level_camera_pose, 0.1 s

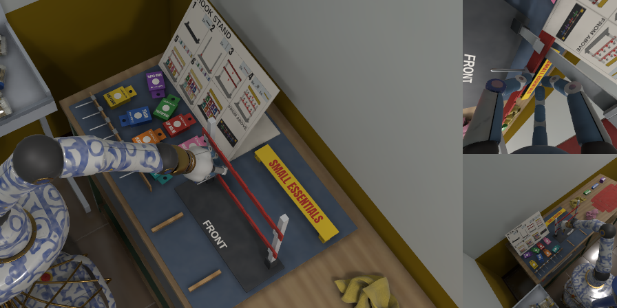R 37 1487 785, 53 78 34, 64 -63 44, 15, tips 0 -23 147, 10 6 146, -10 6 146. Base. Camera 1674, 4 87 48, 100 -5 0
R509872446553578534564437544015t500500500i500500500m500500500 B500500500

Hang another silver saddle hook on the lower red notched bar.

R509870446555576536563434542014t500503500
